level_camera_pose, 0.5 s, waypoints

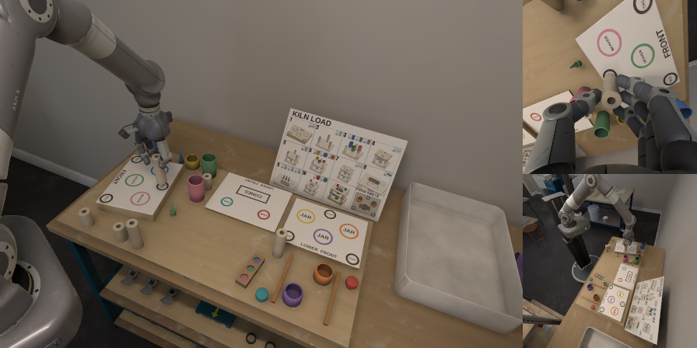R -280 711 826, 0 100 -1, -68 1 73, 28, tips 0 -25 177, 30 17 177, 0 26 179, -30 17 177. Base. Camera 1711, 5 67 74, 100 -8 0
R430678457500600499432501573028t500500500i500500500m500500500r500500500 B500500500

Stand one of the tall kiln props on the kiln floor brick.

R430680457500600500432500573014t500508497m500488496r500501500
